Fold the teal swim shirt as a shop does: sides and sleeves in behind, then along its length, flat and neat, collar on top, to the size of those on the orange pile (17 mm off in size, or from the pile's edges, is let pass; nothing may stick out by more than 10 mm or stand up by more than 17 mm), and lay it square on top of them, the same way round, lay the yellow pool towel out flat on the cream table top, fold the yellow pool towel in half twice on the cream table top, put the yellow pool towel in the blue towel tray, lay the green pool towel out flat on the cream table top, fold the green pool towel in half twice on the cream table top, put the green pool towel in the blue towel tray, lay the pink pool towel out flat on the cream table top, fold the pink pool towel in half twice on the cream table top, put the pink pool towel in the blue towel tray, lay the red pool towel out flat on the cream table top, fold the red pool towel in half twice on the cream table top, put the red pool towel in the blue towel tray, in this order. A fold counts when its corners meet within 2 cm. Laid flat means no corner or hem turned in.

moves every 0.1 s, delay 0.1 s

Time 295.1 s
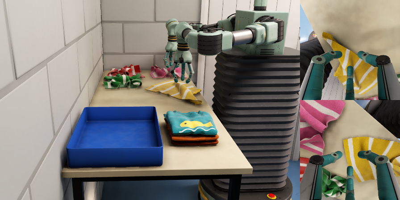C518 R532598728500600500509500400045t500469646i527516646m474515646e573552784 L537595631500600500405500467046t500531647i527484647m474485647e557540563

R502505500501502500500 L471494537
R502505501501502500500 L471494537500501500500
R502505501500502500500 L472495537500502500500
R502505500500502500500 L472495536
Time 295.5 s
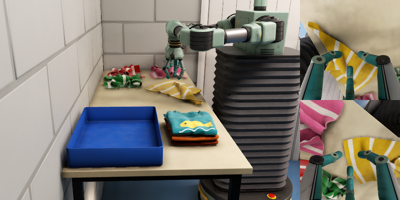C518 R532600728500600500507500400045t500469646i527516646m474515646e573553784 L527594643500600500405500469046t500531647i527484647m474485647e551538575

R502505500500502500500 L473497534
R502505500500502500500 L475498533501501501500
R502505500 L477499530501501501500
R502505500500502500500 L478500529
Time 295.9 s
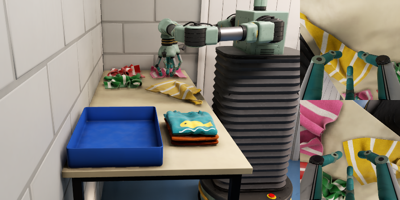C518 R532602729500600500504500400045t500469646i527516646m474515646e574554784 L518593654501600500404501470046t500531647i527484647m474485647e547536588

R502505500 L479503527501501501500
R502504500500502500500 L480506526
R502504500 L481509525501502502500
R502504500500502500500 L482511524
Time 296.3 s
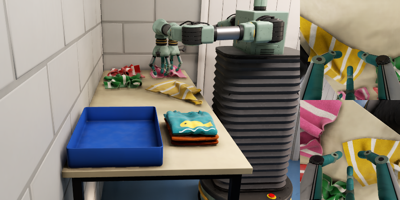C518 R533604729500600500502500400045t500469646i527516646m474515646e574555784 L511595663500600500404500471046t500531647i527484647m474485647e545536600

R502504500 L483512523
R502504500500502501500 L484514522501501502500
R502503500 L485514521
R502503500 L486515519501501502500
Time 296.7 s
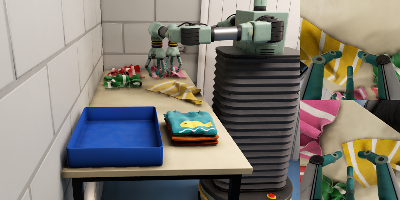C518 R533606729500600500501500400045t500469646i527516646m474515646e575556784 L505599671499600501404499473046t500531647i527484647m474485647e545538610

R501502500500501500500 L488514518501501502500
R501502500 L489514517501501502500
R501502500500501500500 L490512515
R502502499500501500500 L491511513501500502500
